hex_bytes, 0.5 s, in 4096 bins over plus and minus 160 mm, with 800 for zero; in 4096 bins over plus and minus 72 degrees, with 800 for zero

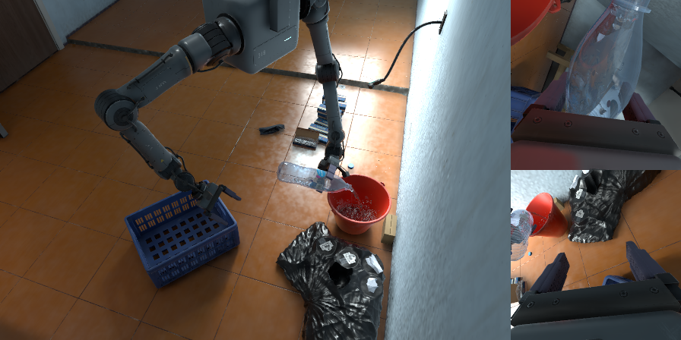R -141 1065 766, 74 65 -17, -47 31 -83, 94. L 233 1122 930, -33 -10 -94, 36 -93 -2, 81. Base. Camera 1398, -3 74 67, 100 5 0

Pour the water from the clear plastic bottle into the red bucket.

80080080080080080000087992E7DB78B8046952FB800800800
